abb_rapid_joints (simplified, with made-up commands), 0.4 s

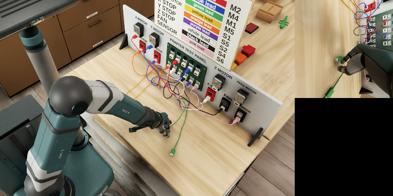R joints -85 23 126 -6 -50, 123 492 21, 48 13 -87, -54 82 -18, 2, tips 15 35 124, 16 60 125, 6 44 75. Torso joints 612. Base. Camera 496 30 1009, -45 42 -78, 69 73 -1
MoveAbsJ [-84.5,23.0,125.9,-5.6,-50.2], v10, fine, tool0;
g_MoveTo 2.3;
Set_thumb [15.2,34.5,124.1];
Set_index [15.8,59.7,125.0];
Set_middle [6.5,44.0,74.8];
Set_torso [612.0];
Set_base [0.0,0.0,0.0];

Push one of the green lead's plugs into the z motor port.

MoveAbsJ [-89.0,23.0,126.0,-5.8,-50.2], v100, fine, tool0;
g_MoveTo 2.7;
Set_thumb [15.2,33.9,124.3];
Set_index [15.7,60.3,125.1];
Set_middle [6.6,44.0,74.3];
Set_base [0.2,0.0,0.0];
